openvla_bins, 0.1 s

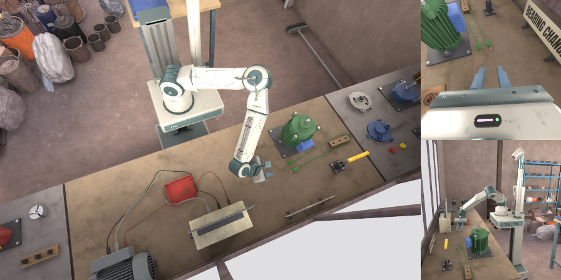R 288 149 982, 76 16 63, 14 91 -40, 28. Base. Camera 1044, 2 -40 -92

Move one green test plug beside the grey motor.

145 121 134 129 125 120 64 128 128 128
